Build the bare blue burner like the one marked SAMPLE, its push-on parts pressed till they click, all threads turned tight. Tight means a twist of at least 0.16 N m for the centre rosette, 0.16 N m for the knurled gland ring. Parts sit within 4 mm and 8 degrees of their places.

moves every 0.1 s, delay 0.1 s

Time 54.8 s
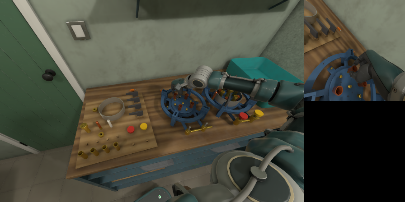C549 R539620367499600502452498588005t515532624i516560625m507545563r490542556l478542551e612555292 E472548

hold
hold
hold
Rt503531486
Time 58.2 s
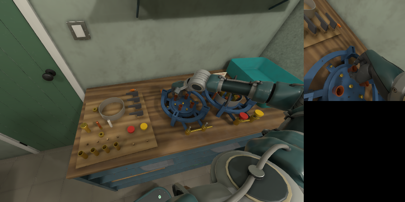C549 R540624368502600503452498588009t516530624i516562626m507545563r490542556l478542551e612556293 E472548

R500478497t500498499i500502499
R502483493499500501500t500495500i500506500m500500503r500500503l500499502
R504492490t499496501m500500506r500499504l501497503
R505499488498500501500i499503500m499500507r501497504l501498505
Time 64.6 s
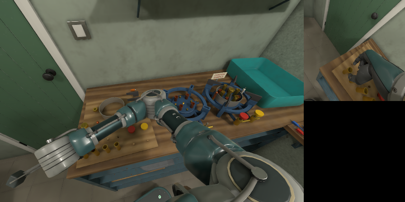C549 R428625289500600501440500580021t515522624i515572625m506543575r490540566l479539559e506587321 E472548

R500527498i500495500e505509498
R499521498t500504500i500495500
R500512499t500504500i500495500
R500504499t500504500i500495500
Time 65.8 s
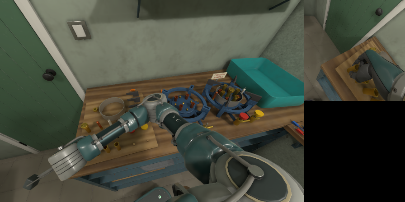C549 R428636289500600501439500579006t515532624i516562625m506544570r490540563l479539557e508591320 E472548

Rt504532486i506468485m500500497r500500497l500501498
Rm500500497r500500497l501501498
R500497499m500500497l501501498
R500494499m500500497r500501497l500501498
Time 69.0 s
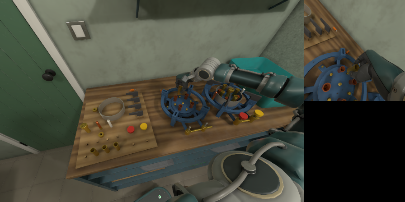C549 R546615372499600502452498588005t515533624i516560625m506545563r490542556l478542551e613553290 E472548

R503513501
hold
hold
hold
hold
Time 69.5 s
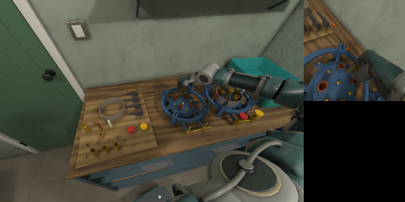C549 R548620374500600502452498588005t515533624i516560625m506545563r490542556l478542551e613554291 E472548

hold
hold
hold
hold
hold
R499498498
hold
R499499498
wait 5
R499500499
R499502499499500500500
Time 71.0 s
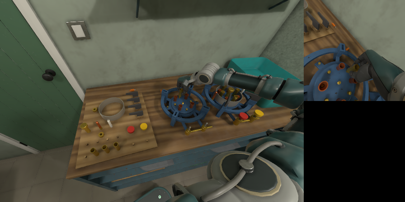C549 R548620373500600502452498588005t515533624i516560625m506545563r490542556l478542551e613554291 E472548

R500504499
R500504499
R500504499
R499505498
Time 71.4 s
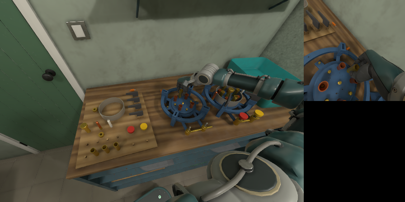C549 R548621374499600501452499588005t515533624i516560625m506545563r490542556l478542551e613554291 E472548

R499507498
R500508498
R500510499
R500511499
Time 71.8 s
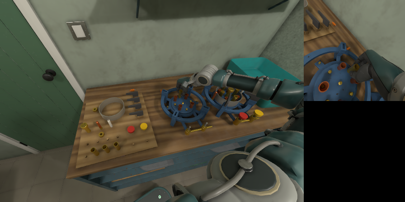C548 R547622374499600502452498588005t515533624i516560625m506545563r490542556l478542551e612555292 E472548

R500508499
hold
hold
R500505498t502517494i503483494
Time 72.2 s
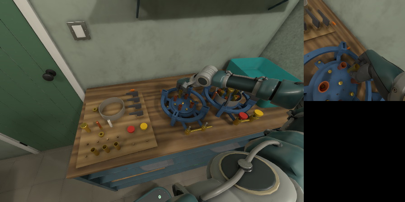C548 R548623374499600502452498588005t515533624i516560625m506545563r490542556l478542551e612555293 E472548

R500502498t500501500i500499500
R500498498t500499500i500501500
R499493498t500498500i499501500
R499487498t500498500i500501500
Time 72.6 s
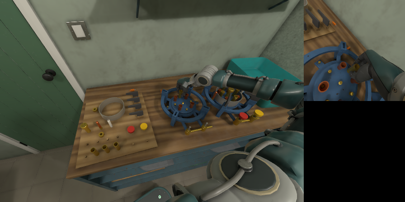C549 R548623374499600501452499588007t515531624i516563626m506545563r490542556l478542551e612555292 E472548

R499481498t500498500i500502500
R500478498t500495500i500505499m500499504r500500503l500498502
R500479498t500496500r500499504l501498503
R501485494i499503500m500499509r500497504l501498506
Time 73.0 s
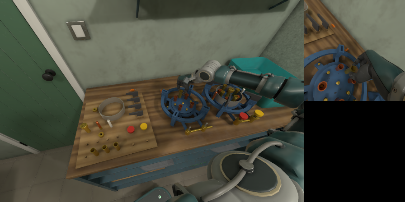C549 R548616374500600501452499588012t515528624i516565626m506544563r490542557l478541552e613553290 E472548

R504493490499500499500r500499505
R505498488m500500503e506498491
R505502488m500500502r500500504l500500502
R503505492m500500502r500500502l500500502
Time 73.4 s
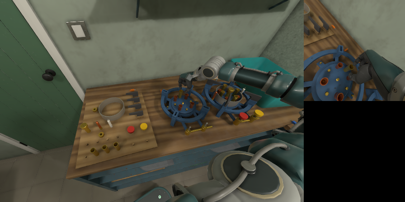C549 R549612370500600500452500588015t515526624i515569626m506543571r490541563l479539557e615552287 E472548

R501509496r500500502
R499512499m500500502
R499515498r500500501
R499520497498500499500m500501501
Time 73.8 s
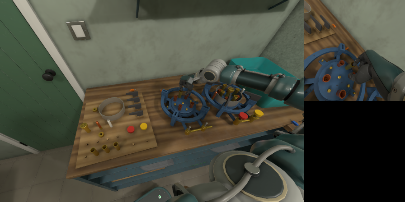C548 R550614370500600502452499588014t515526624i515567625m507543573r490541565l478539559e615551286 E472548

R500523497i500503501
R500522498i499508502
R500520497i499511503
R500515497i499513504
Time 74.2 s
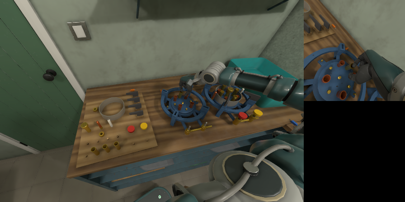C548 R550615371499600504452496588011t515526624i516560622m507544574r490541566l478539559e615552288 E472548

R500508497i499514505
R499499497i499515505
R498493497i499514504
R498493498i500510502
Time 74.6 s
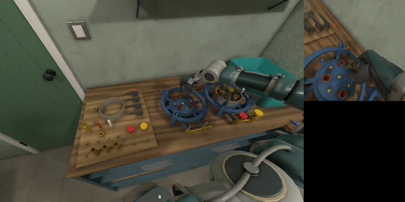C548 R551614370500600501452499588015t515526624i515568626m507544574r490541566l478539559e615551287 E472548

R498495499i500501500
Ri500493498
Ri500492498
Ri500494498
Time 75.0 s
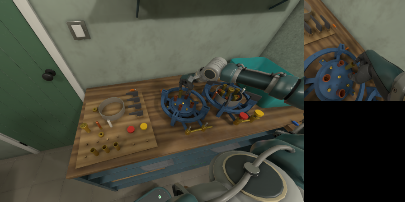C549 R550612369501600500452500588019t515526624i515574627m507544574r490541566l478539559e615551286 E472548

hold
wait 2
R499501498
R499503498
R499505498
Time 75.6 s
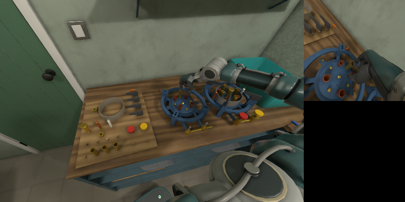C549 R550613369501600500452501588016t515525624i515568625m507544574r490541566l478539559e615551286 E472548

R499508499
R500511499
R501516498i500501501
R501522498
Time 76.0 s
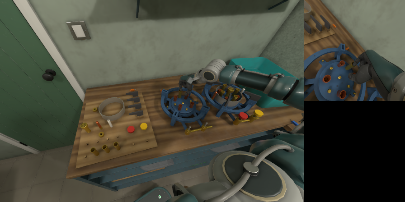C548 R550614370500600501452499588015t515525624i515566624m507544574r490541566l478539559e615551287 E472548

R502527498i499506503
R503525498i498513505
Ri497518506
Ri497521506
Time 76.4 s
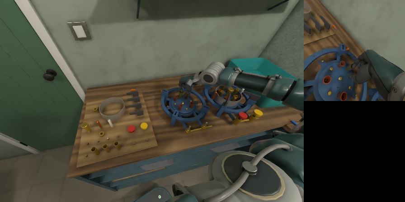C548 R550616371498600503452496588009t515526624i517555621m507544574r490541566l479539559e615552288 E472548

Ri496524507
Ri496526507
Ri496527506
R502525497i496529505
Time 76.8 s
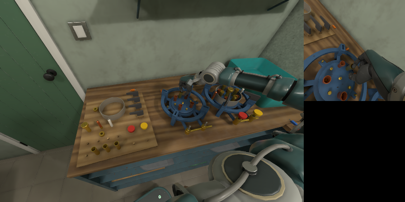C548 R550616371498600503452496588009t515526624i517556622m507544574r490541566l479539559e615552289 E472548

R502527498i496530505
R502529498i496531505
hold
Ri496528503
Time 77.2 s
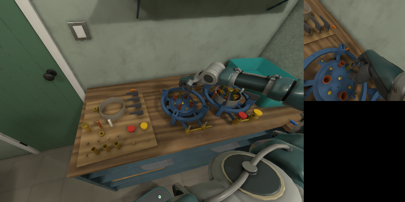C548 R550616372498600504452495588012t515526624i516561623m507544574r490540566l479539559e615552289 E472548

R501528497i496528503
Ri497529503
hold
Ri497530503
R501527498
R501521498
R501514498i497530504
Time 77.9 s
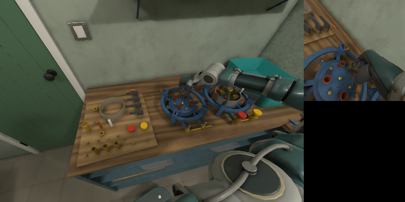C548 R550616372498600504452495588013t515526624i516562622m507544574r490540566l479539559e615552290 E472548

R500501498
R500491499
R498489500i498514500
Ri498511499
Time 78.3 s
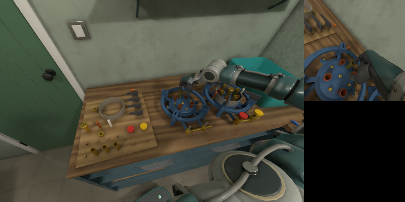C549 R550613369500600500452500588024t515526624i514584627m507544574r490540566l479539559e615551286 E472548

Ri501485499
R499499498i502481499
Ri502484499
hold
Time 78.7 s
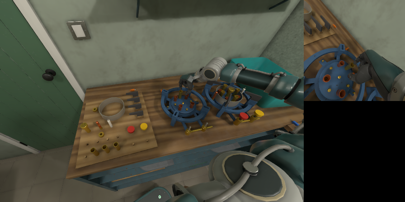C549 R550612369501600500452500588018t515525624i514573626m507544574r490540566l479539559e615551286 E472548

R500500498
R501500498
hold
R500500499
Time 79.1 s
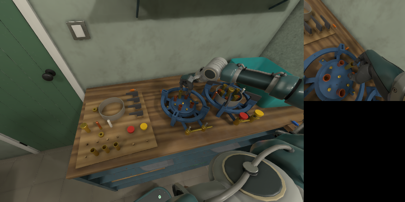C549 R550612369501600500452501588016t515526624i515569626m507544574r490540566l479539559e615551286 E472548

hold
hold
R492495493500495500500t500496500i500503500
R483490487500489500500
R471489479500482500500
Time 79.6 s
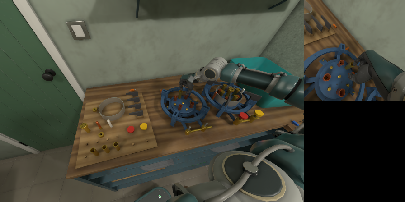C549 R549612368501600500450501586017t515525624i515569626m507544574r490540566l479539559e615551286 E472548

R461492473500476500500
R454495468500471500500
R451497466500469501500
R449499465500468501500
